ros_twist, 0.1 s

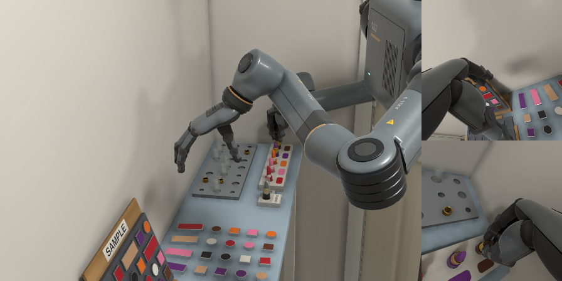R 272 -499 51, 0 0 -100, 40 -92 0, 5, tips 17 33 123, 24 56 124, 6 54 125, -13 40 67. L 514 75 274, 0 0 -100, -100 0 0, 96, tips 17 13 122, 29 -106 123, 6 -107 125, -18 -107 121. Base. Camera 552 1168 821, -4 -91 -42, -100 6 -4

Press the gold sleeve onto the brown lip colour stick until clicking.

right_twist: {linear: {x: 0.000, y: 0.000, z: 0.000}, angular: {x: 0.00, y: 0.00, z: 0.00}}
right_gripper: {position: 0.000}
right_thumb: {thumb_x: 0.000, thumb_y: 0.033, thumb_z: -0.001}
right_index: {index_x: 0.000, index_y: -0.015, index_z: 0.007}
right_middle: {middle_x: 0.000, middle_y: 0.000, middle_z: 0.000}
right_ring: {ring_x: 0.000, ring_y: 0.000, ring_z: -0.010}
left_twist: {linear: {x: 0.000, y: 0.000, z: 0.000}, angular: {x: 0.00, y: 0.00, z: 0.00}}
left_gripper: {position: 0.096}
left_thumb: {thumb_x: 0.000, thumb_y: 0.000, thumb_z: 0.000}
left_index: {index_x: 0.000, index_y: 0.000, index_z: 0.000}
left_middle: {middle_x: 0.000, middle_y: 0.000, middle_z: 0.000}
left_ring: {ring_x: 0.000, ring_y: 0.000, ring_z: 0.000}
cmd_vel: {linear: {x: 0.000, y: 0.000}, angular: {z: 0.00}}
